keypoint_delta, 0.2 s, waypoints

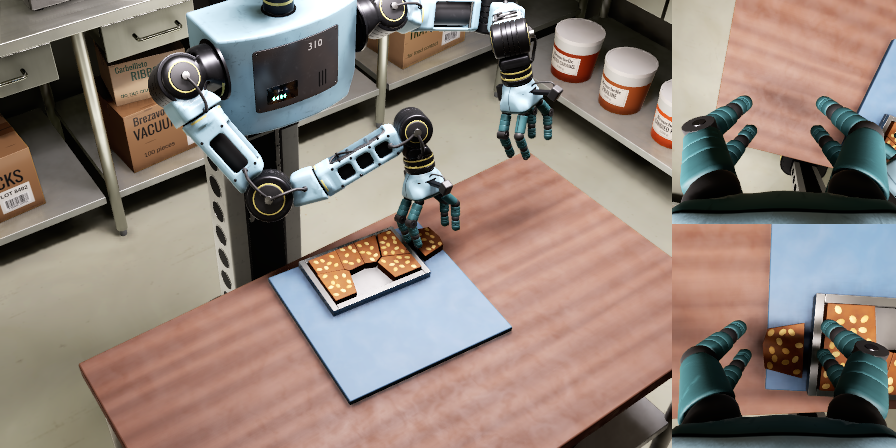R 199 1170 1215, 21 92 -34, -85 -1 -53, 77, tips 19 -47 131, 19 46 131, -19 47 131, -19 -47 131. L 394 1037 1335, 27 93 -24, -66 0 -75, 66, tips 19 41 131, 19 -41 131, -19 -40 131, -19 40 131. Base. Camera 1236, 0 69 73, 100 -1 0

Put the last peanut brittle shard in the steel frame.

R500502501506499503498500498t500500500i500500500m500500500r500500500 L500500500t500500500i500500500m500500500r500500500 B500500500
